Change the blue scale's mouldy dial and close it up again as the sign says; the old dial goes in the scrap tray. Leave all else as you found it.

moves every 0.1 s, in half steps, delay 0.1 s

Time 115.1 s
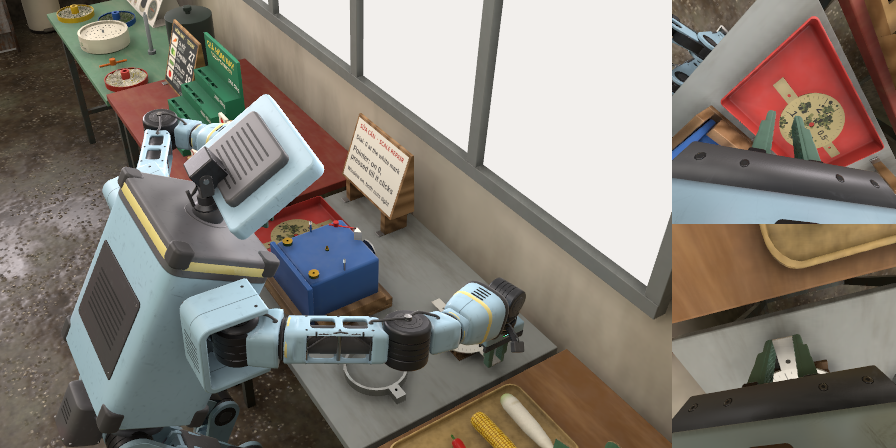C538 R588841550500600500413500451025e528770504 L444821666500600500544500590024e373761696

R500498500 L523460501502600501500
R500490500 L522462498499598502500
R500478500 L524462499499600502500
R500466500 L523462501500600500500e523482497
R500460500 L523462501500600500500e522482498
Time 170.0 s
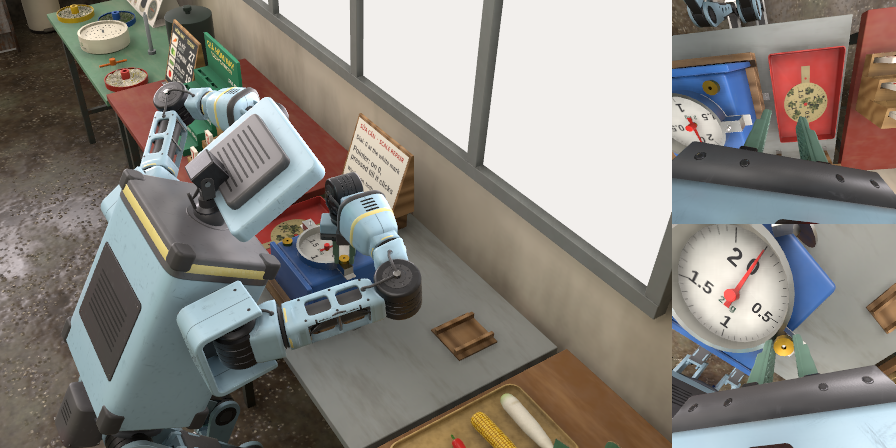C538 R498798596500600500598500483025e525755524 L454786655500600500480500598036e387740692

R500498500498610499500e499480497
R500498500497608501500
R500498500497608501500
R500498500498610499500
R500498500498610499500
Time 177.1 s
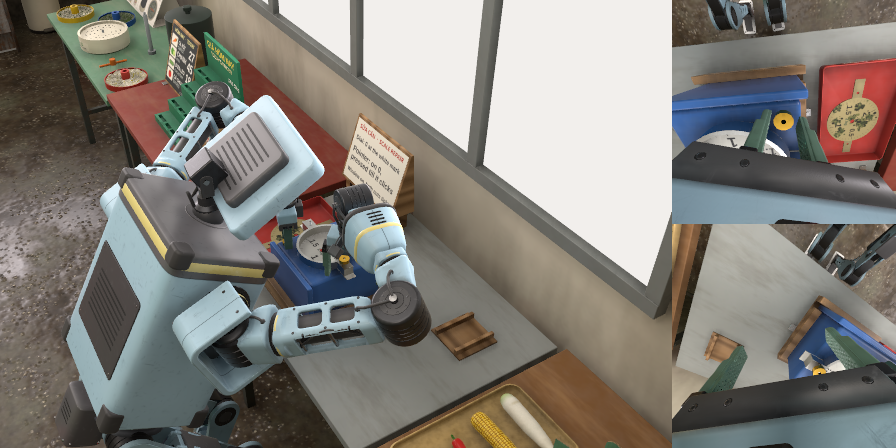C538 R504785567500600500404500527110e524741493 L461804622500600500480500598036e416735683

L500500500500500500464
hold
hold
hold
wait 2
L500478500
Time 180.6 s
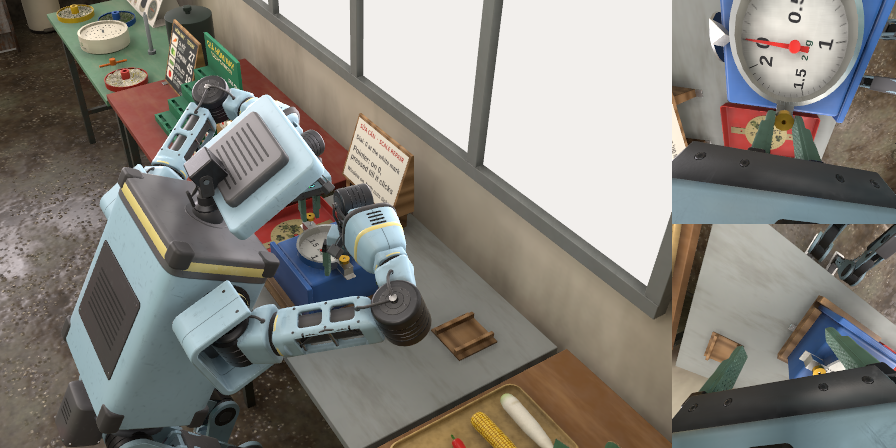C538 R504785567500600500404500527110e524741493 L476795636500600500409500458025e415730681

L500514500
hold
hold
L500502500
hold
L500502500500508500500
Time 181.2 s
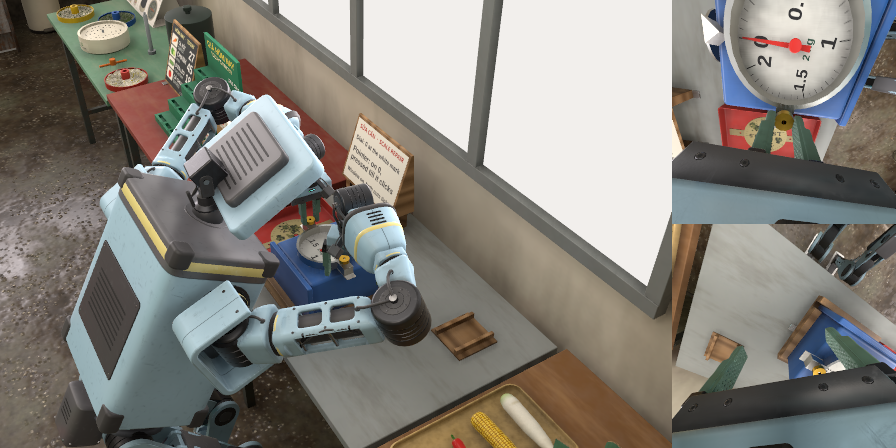C538 R504785567500600500404500527110e524741493 L476797636500600500409500458024e416732682

L500502500500548500500e499504502
L500502500500592500500
L500502500500614500500
L500502500500618500500
L500502500500618500500e504518506
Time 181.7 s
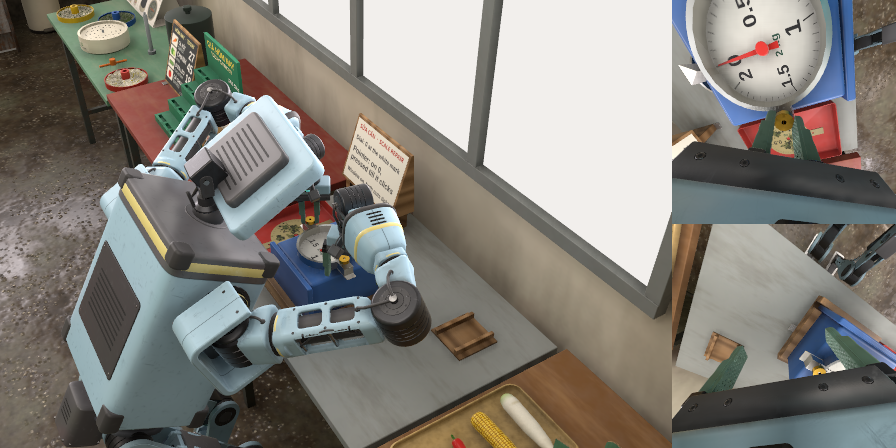C538 R504785567500600500404500527110e524741493 L476797636500600500401500512024e416734683

L500502500500618500500
L500502500500618500500
L500502500500618500500e505520504
L500502500500618500500
R500500500 L500502500502618501500
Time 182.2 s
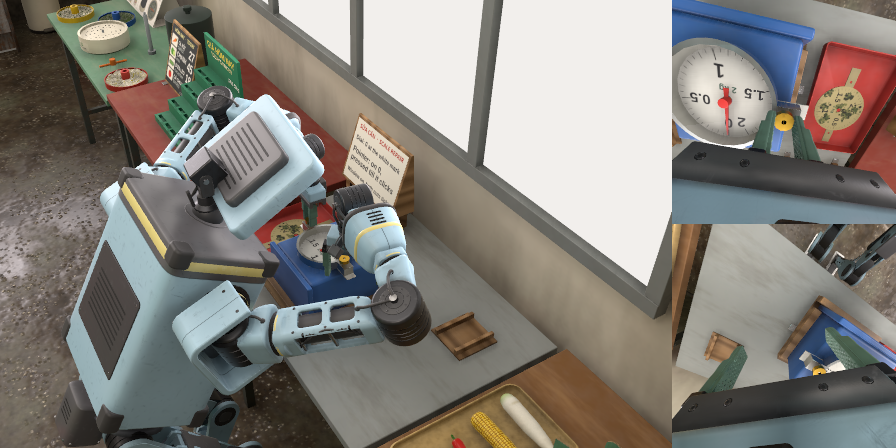C538 R504786567500600500404500527110e524741493 L476797636500600500464500593024e417740685

L500502500502618501500e503514503
L500502500500616500500
L500502500500616500500
L500502500500618500500e503516503
L500502500500618500500
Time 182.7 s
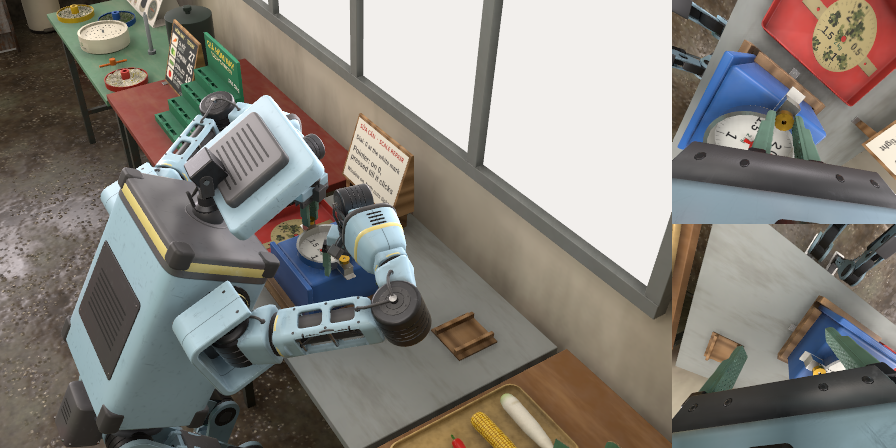C538 R504786567500600500404500527110e524741493 L476797636500600500565500576024e418744686

L500502500500616500500
L500502500500618500500e504514502
L500502500501618498500
L500502500501618498500
L500502500500618500500e504512500
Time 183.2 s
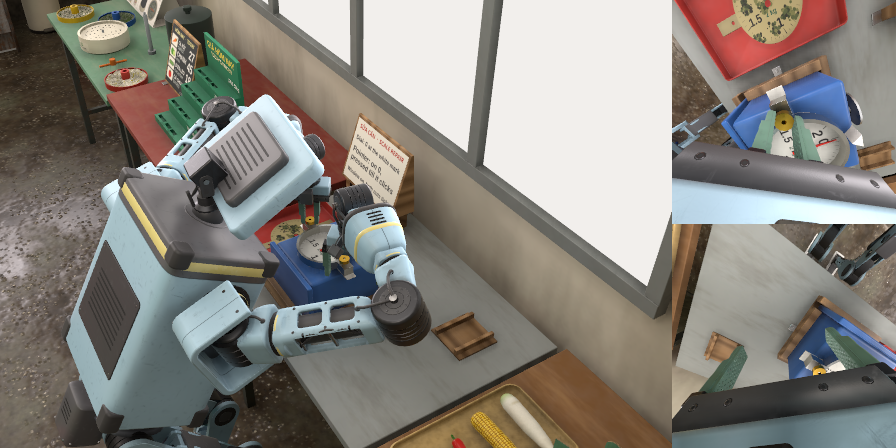C538 R504786567500600500404500527110e524740493 L476797636500600500598500478024e418748686

L500502500500616500500
L500502500500618500500
L500502500500618500500e502510501
L500502500500616500500
L500502500500618500500
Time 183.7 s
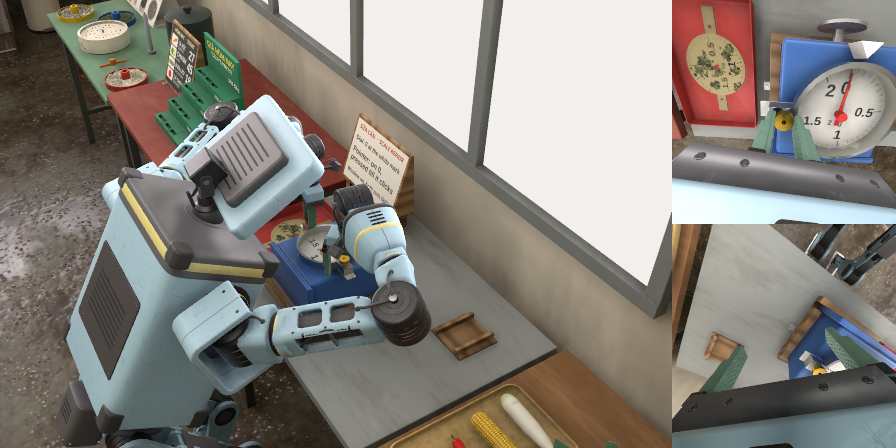C538 R504785567500600500404500527110e524740493 L476797636500600500515500401024e419752687

L500500500500608500500
L500500500501568498500
L500500500501526498500
hold
hold
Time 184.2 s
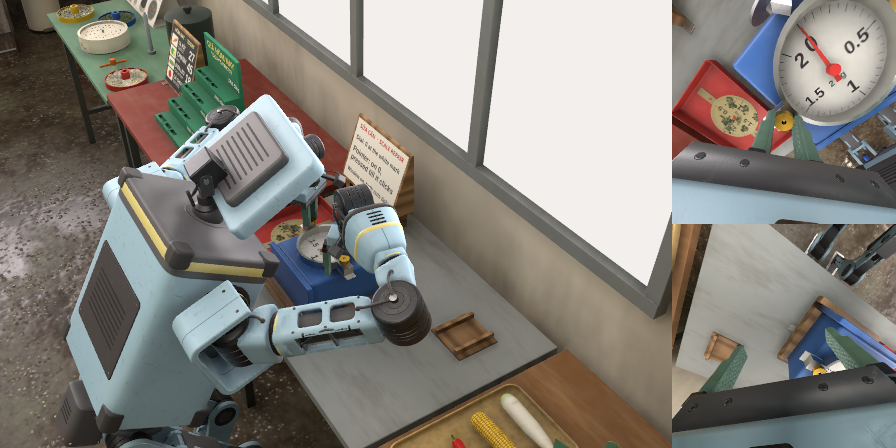C538 R504786567500600500404500527110e524740493 L476797636500600500454500411024e420755687

L500502500500450500512e500488500
L500502500500400500500
L500500500500380500500
L500498500500378500500e496482498
L500500500500378500500
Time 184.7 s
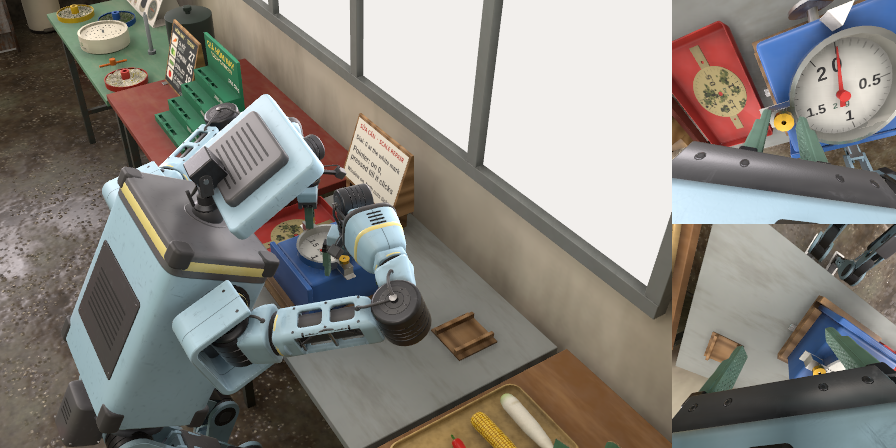C538 R504786567500600500404500527110e524740493 L476798636500600500509500400036e419753687

L500500500500378500500
L500500500500378500500e499486497
L500500500500380500500
L500500500498380499500
L500500500498380499500e494484500
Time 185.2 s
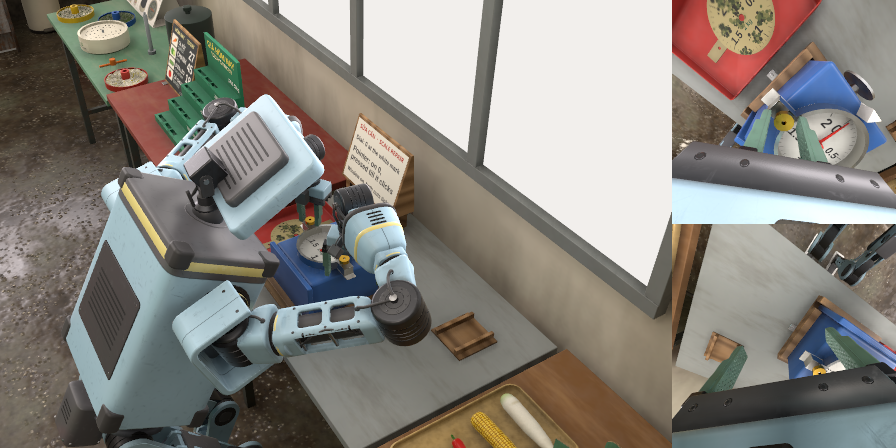C538 R504786567500600500404500527110e524740493 L476798636500600500594500465036e419749686

L500500500500378500500
L501500498500378500500
L500500500500380500500e496486498
L500498500500380500500
L500500500500380500500e494480498
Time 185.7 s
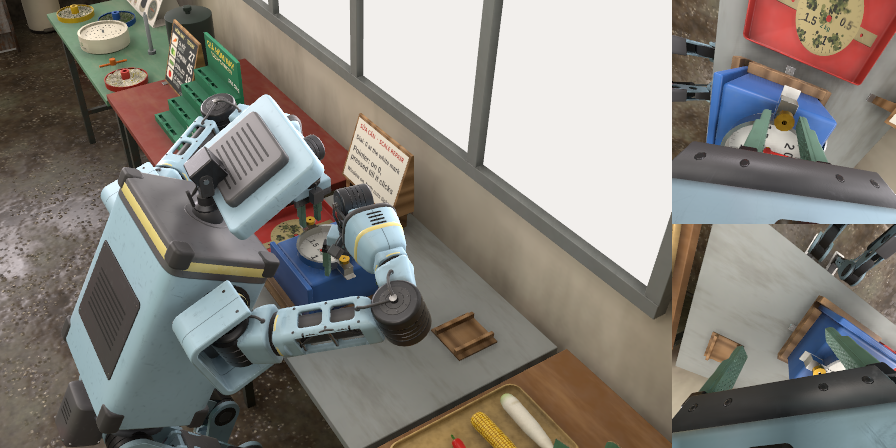C538 R504786567500600500404500527110e524740493 L476798636500600500572500569036e418745686

L500500500500378500500
L500500500500378500500
L500500500500378500500e495480496
L500500500500380500500
L500500500500378500500
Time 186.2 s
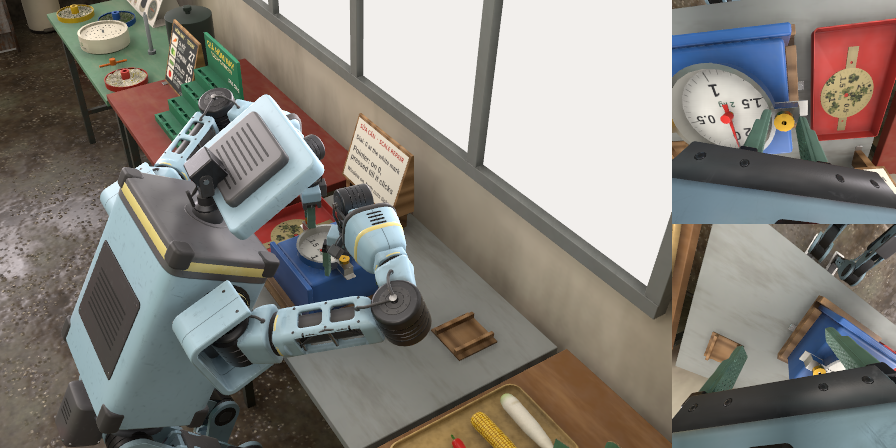C538 R504786567500600500404500527110e524741493 L476798636500600500469500595036e417740685

L500500500500378500500e496478494
L500500500500378500500
L500500500500380500500
L500500500500396500484
L500500500500478500500e496492498
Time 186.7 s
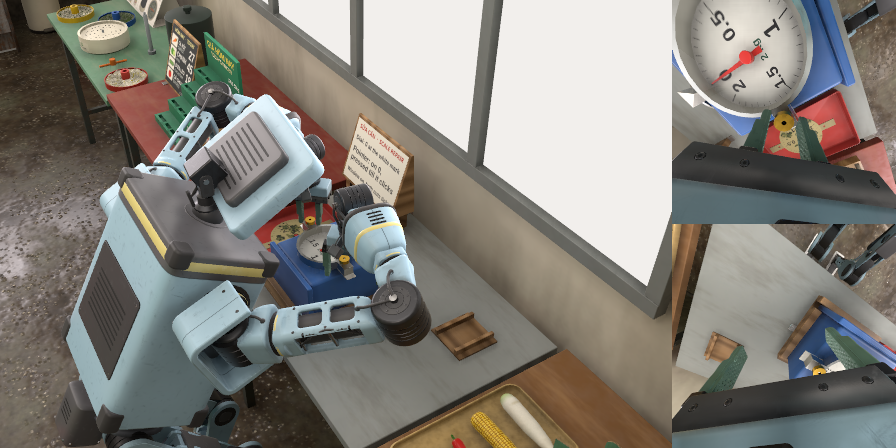C538 R504786567500600500404500527110e524740493 L476798635500600500401500514036e416735683

L500500500500568500500
L500500500500612500500
L500500500500622500500e501520509
L500500500500622500493
L500500500500620500500
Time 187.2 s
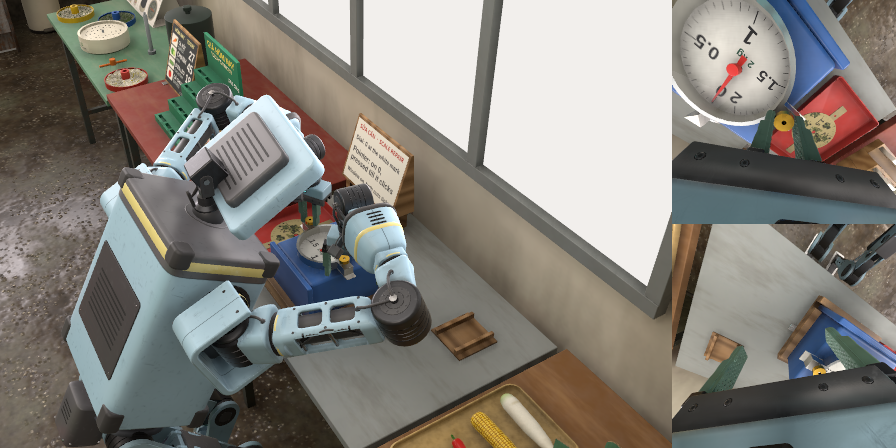C538 R504785567500600500404500527110e524740493 L476798636500600500426500567026e417738684

L500500500500620500500e502518505
L500500500500622500500
L500500500500622500504
L500500500500620500500e504512502
L500500500500622500500
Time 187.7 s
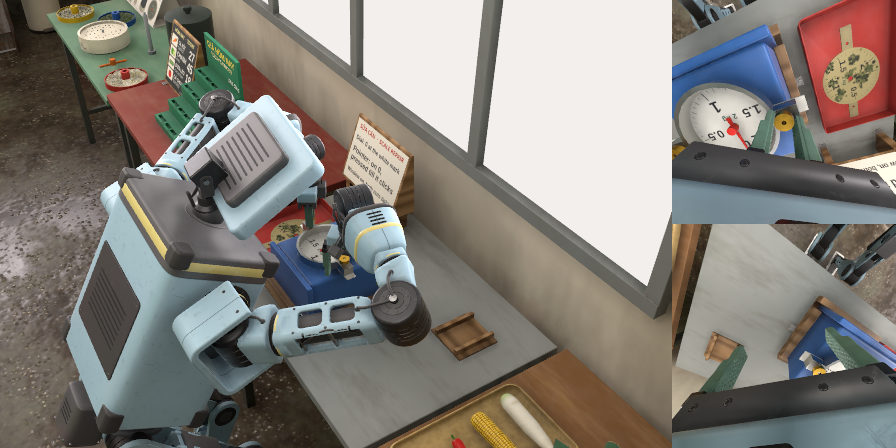C538 R504786567500600500404500527110e524741493 L476798636500600500528500596026e418743685

L500500500500622500500
L500500500500622500500
L500500500500620500500e501510503
L500500500500620500500
L500500500500620500500
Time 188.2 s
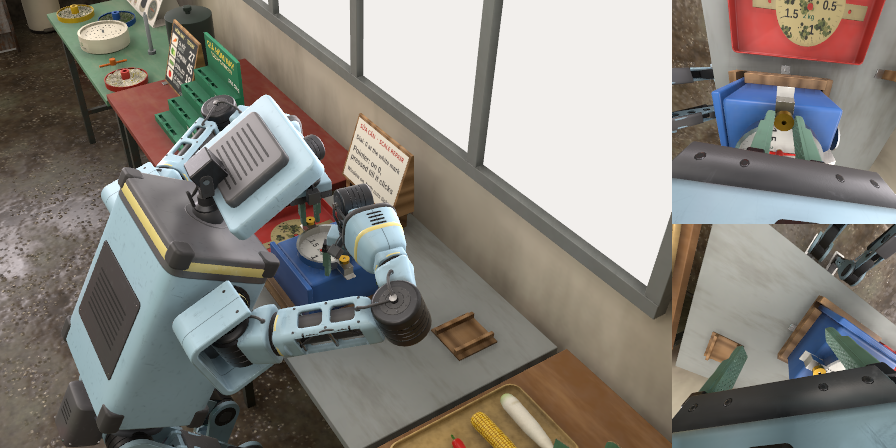C538 R504786567500600500404500527110e524740493 L476798636500600500596500528026e418747686

L500500500500622500500
L500500500500622500500e502510501
L500500500500620500500
L500500500501620498500
L500500500501620498500e502510501
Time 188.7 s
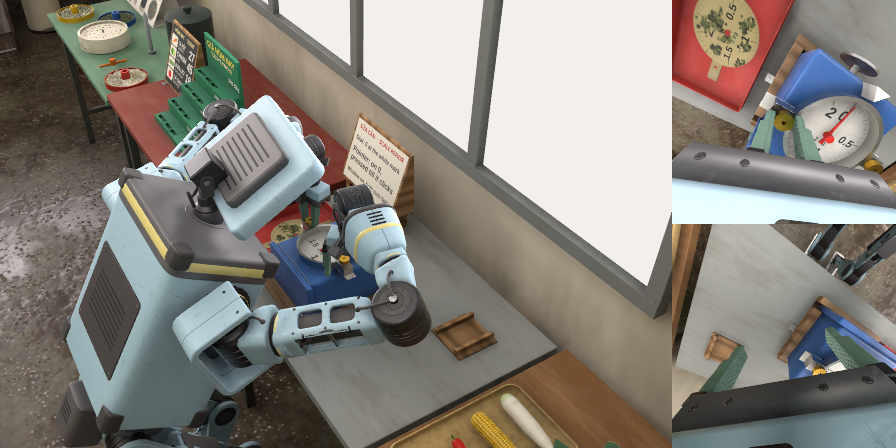C538 R504786567500600500404500527110e524741493 L476798636500600500567500426026e419751686

L500500500500620500500
L500500500500622500500
L500500500502614501500
L500500500502572501500e502500501
L500500500500528500500
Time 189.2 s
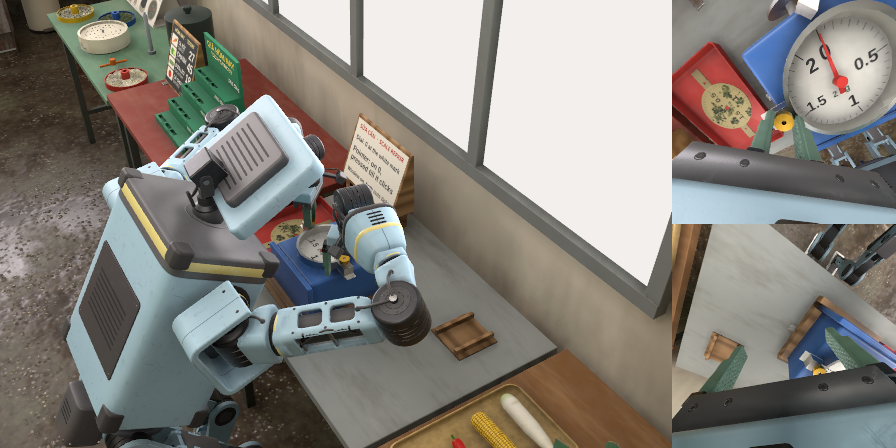C538 R504786567500600500404500527110e524741493 L476798636500600500465500406026e420755687

hold
hold
L500500500500450500510
L500500500500400500500
L500500500500380500500
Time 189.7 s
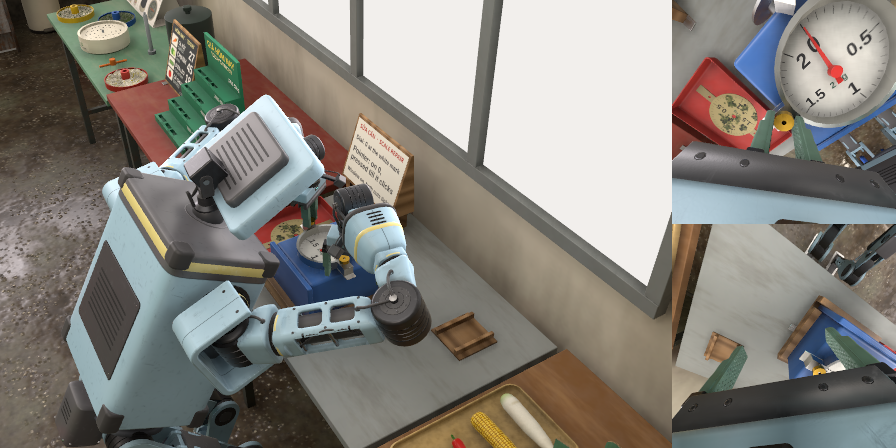C538 R504786567500600500404500527110e524741493 L476798636500600500466500406033e420754687

L500500500500380500500e496486500
L500500500498380499500
L501500498498378499500e494480500
L500500500500378500500
L500498500500378500500
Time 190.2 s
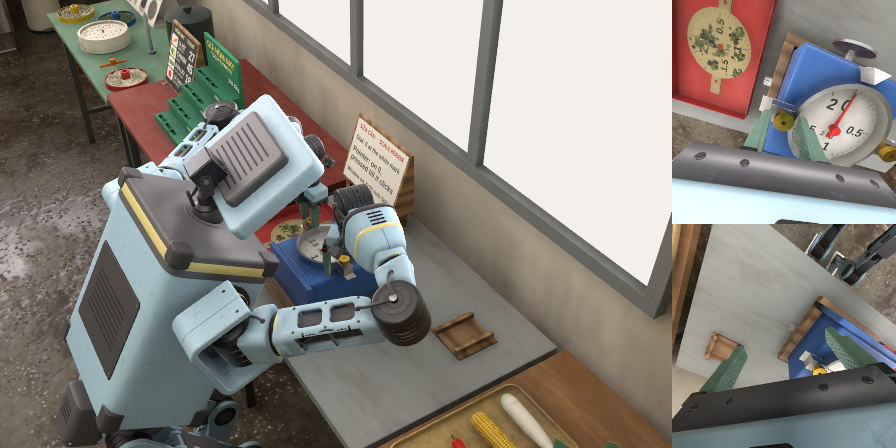C538 R504786567500600500404500527110e524741493 L476798636500600500569500428036e419750686

L500500500500378500500
L500500500500380500500e496488500
L500500500498380499500
L500500500498378499500e494480498
L500500500500378500500
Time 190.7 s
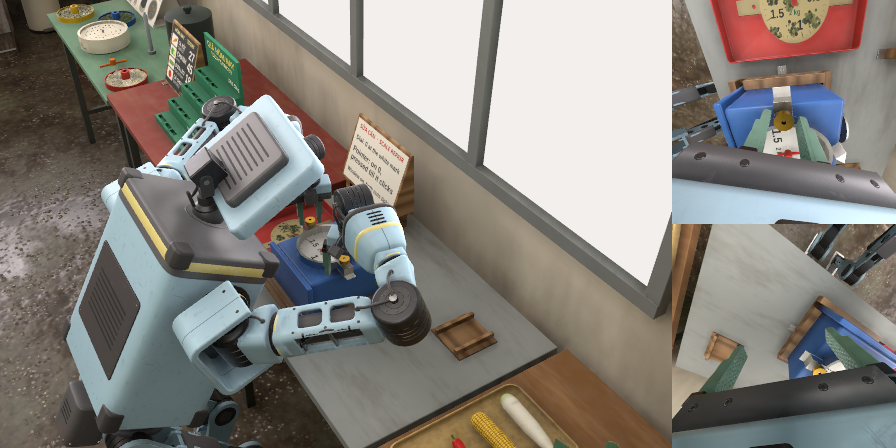C538 R504786567500600500404500527110e524741493 L476798636500600500595500531036e418747686

L500500500500380500500
L500502500500380500500e497484497
L500500500500378500500
L500498500500378500500
L500498500500380500500e495480496
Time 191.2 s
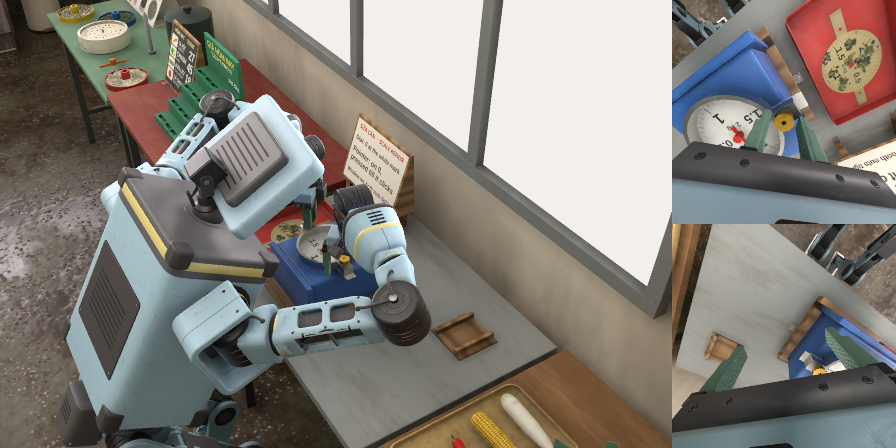C538 R504786567500600500404500527110e524741493 L476798636500600500514500599036e417742685

L500500500500380500500
L500500500500378500500
L500500500500378500500e496478494
L500500500500378500500
L500500500500378500500
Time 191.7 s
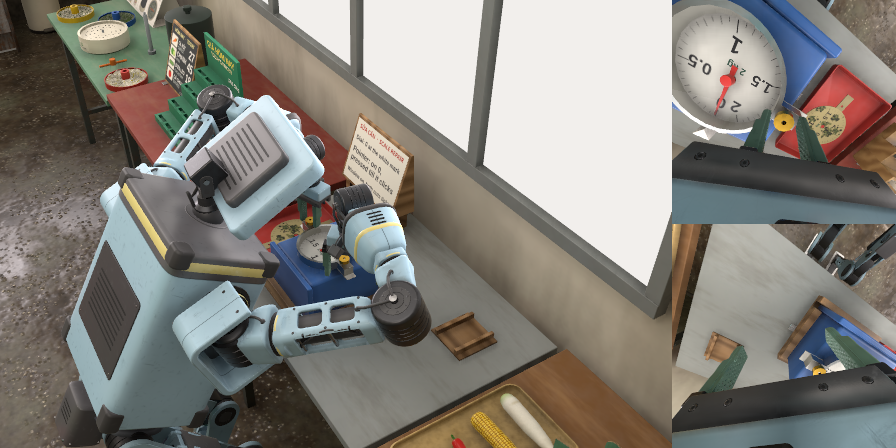C538 R504786567500600500404500527110e524741493 L476798636500600500417500556036e417737684

L500500500500394500484
L500500500500478500500e499492497
L500500500500568500500
L500500500500612500500
L500500500500622500500e501522509
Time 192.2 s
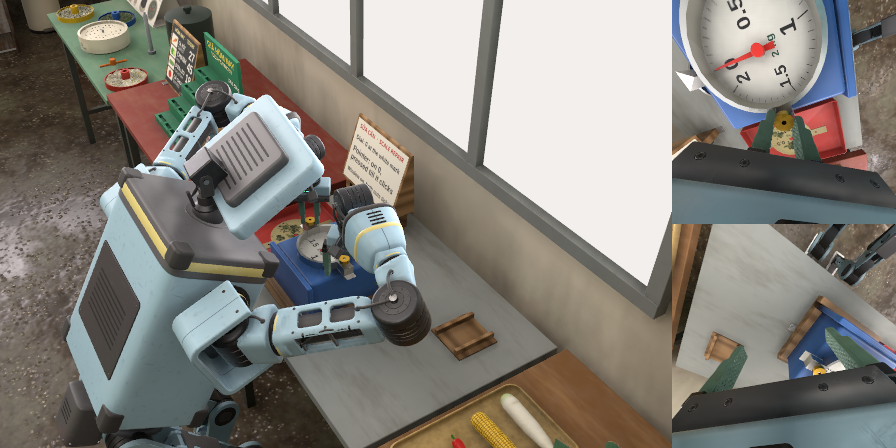C538 R504786567500600500404500527110e524741493 L476798636500600500401500517025e416735683

L500500500500622500495
L500500500500622500500
L500500500500622500500e503514503
L500500500500622500500
L500500500500620500500
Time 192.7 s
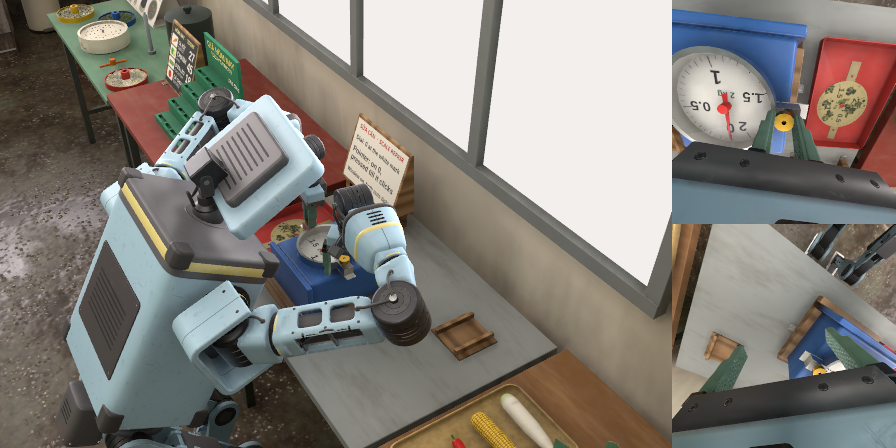C538 R504786567500600500404500527110e524741493 L476798636500600500473500596025e417741685

L500500500500620500500
L500500500500622500500e500514504
L500500500500622500500
L500500500500622500500
L500500500500620500500e504514502
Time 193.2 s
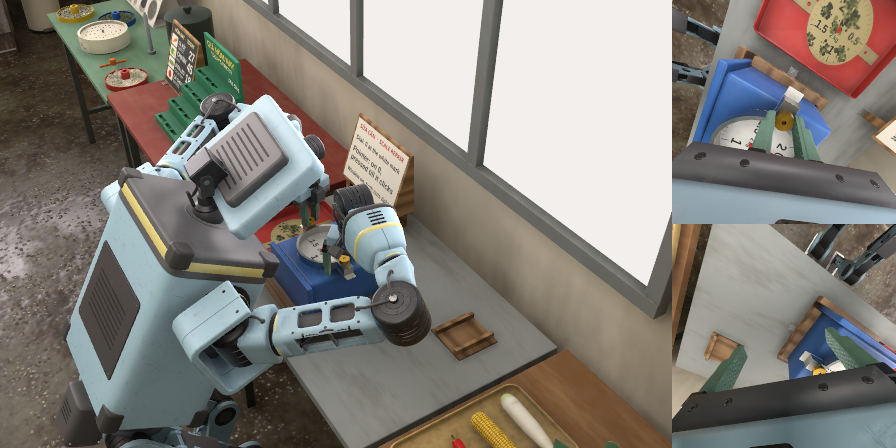C538 R504786567500600500404500527110e524741493 L476798636500600500575500566025e418745686

L500500500500622500500
L500500500501620498500
L500500500501622498500e502510501
L500500500500620500500
L500500500500622500500
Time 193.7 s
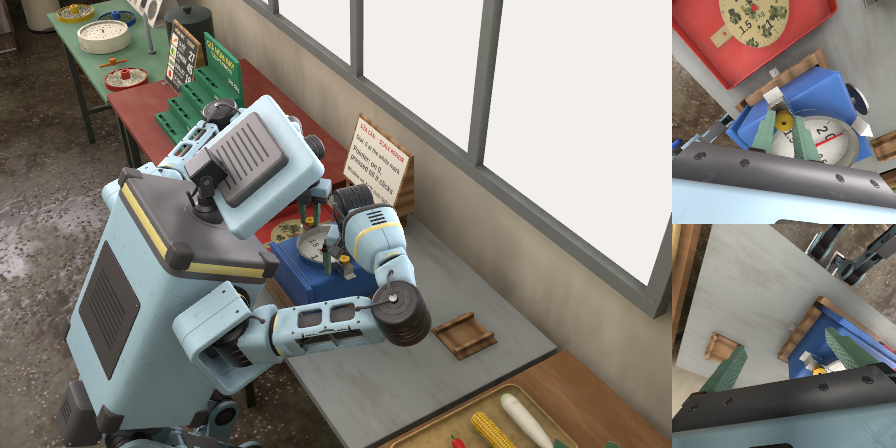C538 R504786567500600500404500527110e524741493 L476798636500600500588500452025e419750686

L500500500500622500500e504512500
L500500500500620500500
L500500500500620500500
L500500500501622498500e503510499
L500500500501614498500
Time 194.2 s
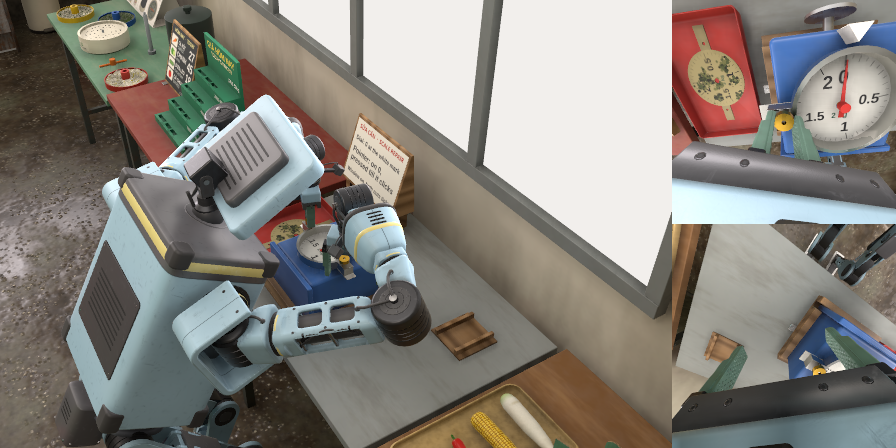C538 R504786567500600500404500527110e524741493 L476798636500600500507500400025e419753687

L500500500500572500500
hold
hold
hold
L500500500500450500512
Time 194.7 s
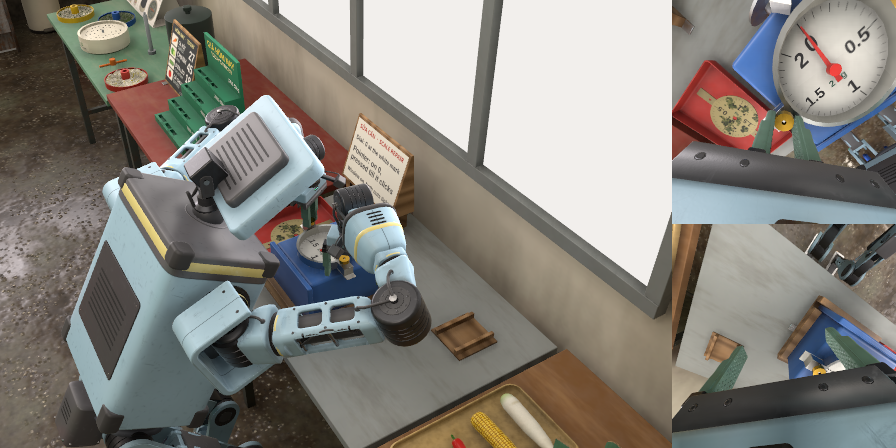C538 R504786567500600500404500527110e524741493 L476798636500600499454499411025e420755687

L500500500500400500500e500488500
L500500500500382500500
L500500500500380500500e496482498
L500502500500380500500
L500498500500380500500
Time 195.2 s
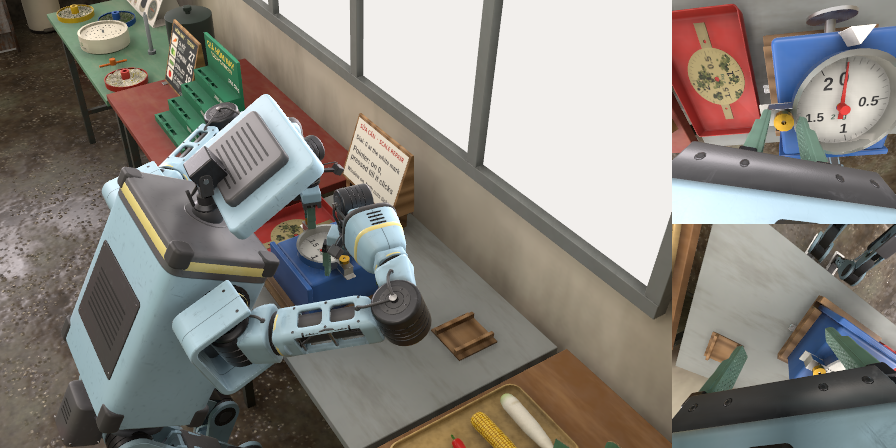C538 R504786567500600500404500527110e524740493 L476798636500600500531500405037e419752687

L500498500498378499500e496486498
L500500500498380499500
L500500500500378500500
L500500500500378500500e496482498
L500500500500378500500
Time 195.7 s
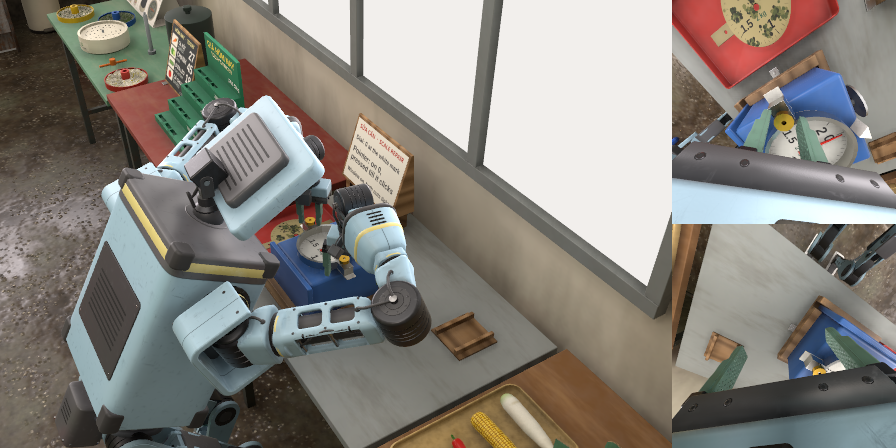C538 R504786567500600500404500527110e524741493 L476798636500600500599500486037e419749686

L500500500498380499500
L500502500498380499500e496488498
L500500500500378500500
L500498500500380500500e497482497
L500500500500378500500
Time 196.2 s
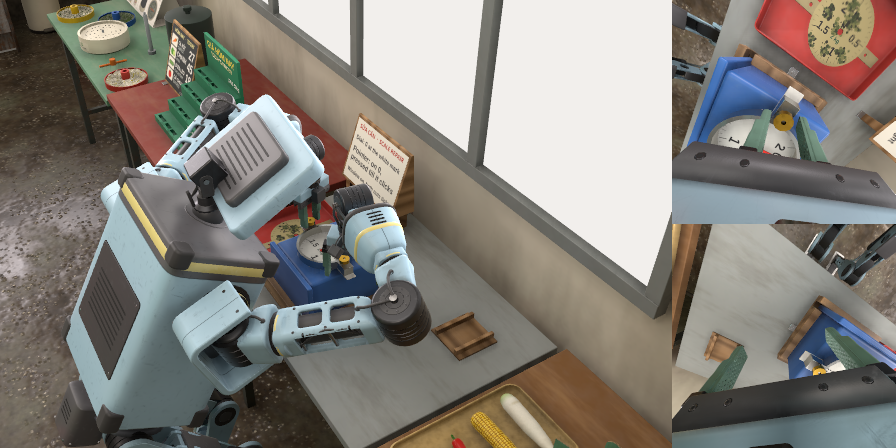C538 R504786567500600500404500527110e524741493 L476798636500600500555500583037e418745686

L500500500500378500500e495478496
L500500500500380500500
L500498500500380500500
L500500500500378500500e495480496
L500500500500378500500
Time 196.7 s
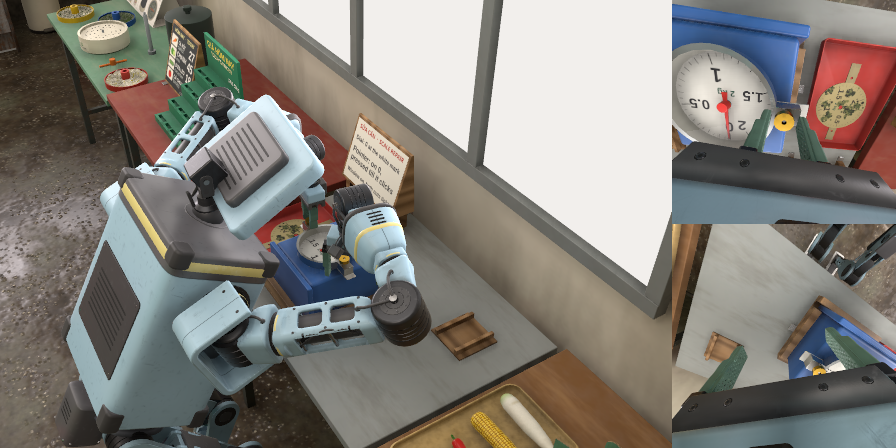C538 R504786567500600500404500527110e524741493 L476798636500600500450500586037e417740685

L500500500500378500500
L500500500500380500500e496480494
L500500500500394500484
L500500500500478500500
L500500500500568500500e500510504
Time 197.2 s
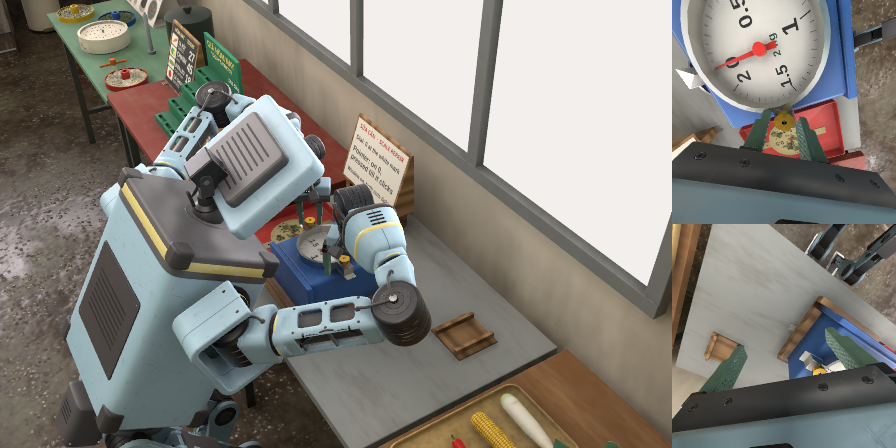C538 R504786567500600500404500527110e524741493 L476798636500600500400500496033e416735683

L500500500500614500500
L500500500500620500500
L500500500500620500493e502516505
L500500500500622500504
L500500500500620500500
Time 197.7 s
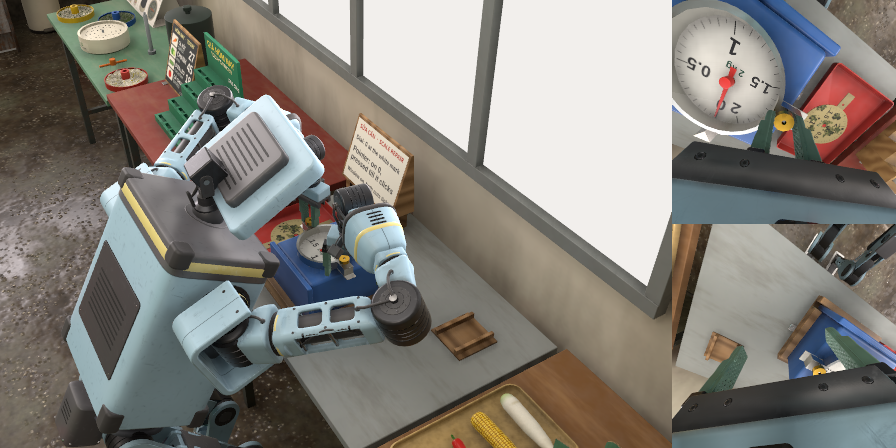C538 R504786567500600500404500527110e524741493 L476798636500600500434500575026e417739684

L500500500500622500500
L500500500500622500500e503516503
L500500500500622500500
L500500500500622500500
L500500500500622500500e504514502
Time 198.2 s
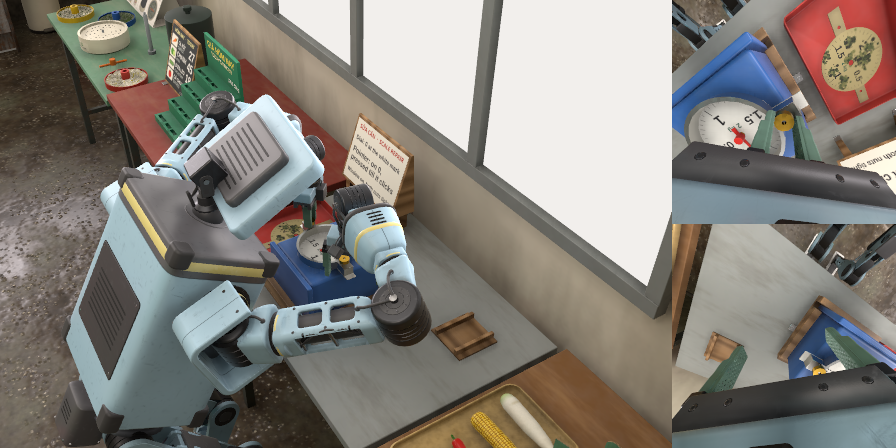C538 R504786567500600500404500527110e524741493 L476798636500600500538500592026e418744686

L500500500500622500500
L500500500500622500500
L500500500500620500500e504514502
L500500500500620500500
L500500500500620500500e502508501
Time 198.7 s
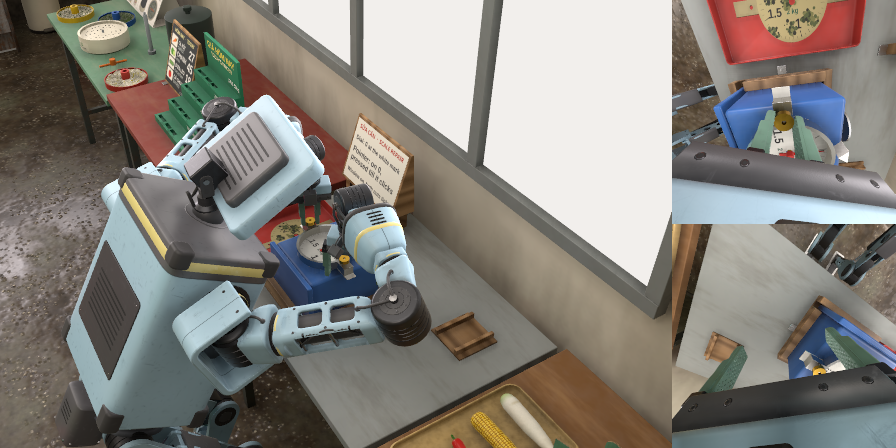C538 R504785567500600500404500527110e524741493 L476798636500600500600500506026e419748686

L500500500501622498500
L500500500501622498500
L500500500500622500500e504514500
L500500500500622500500
L500500500500620500500e503506499
